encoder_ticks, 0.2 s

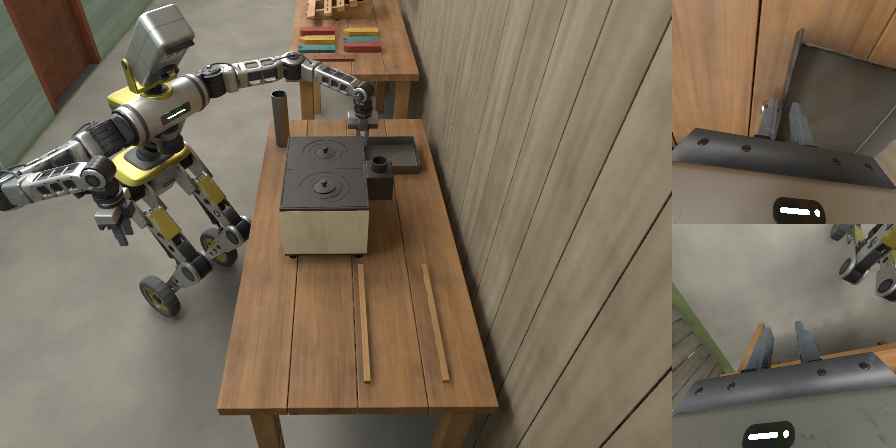R joints 125 86 -105 115 -79 108 -4, 331 -400 198, -1 0 -100, -55 84 0, 31. L joints 95 59 -105 57 -82 82 -58, 505 501 63, 0 0 -100, 82 57 0, 18. Torso joints 227. Base. Camera 1294 -827 1065, -42 61 -68, 83 56 -1
3470,3031,855,3352,1146,3272,2005,31,3124,2717,854,2695,1114,2983,1386,18,227,0,0,2048

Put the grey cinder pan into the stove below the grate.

3470,3031,855,3352,1146,3272,2005,31,3080,2707,855,2678,1120,2942,1378,18,227,0,0,2048
